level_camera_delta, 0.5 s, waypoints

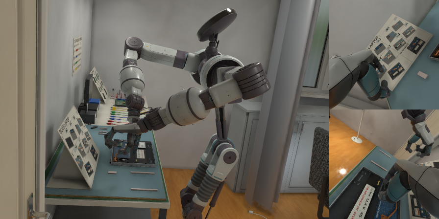R -91 667 1672, -1 100 0, 8 0 -100, 17, tips 21 33 154, 22 85 154, 9 55 79. L -169 584 1401, -35 91 -21, 92 30 -24, 16, tips 24 -32 133, 26 -84 135, 9 -54 93. Base. Camera 751, 3 25 97, 99 -11 0

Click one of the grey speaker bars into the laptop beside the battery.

R508510482499499500485t503523493i504479494m500500500 L499500501501500500501t500500500m500500500 B500500500
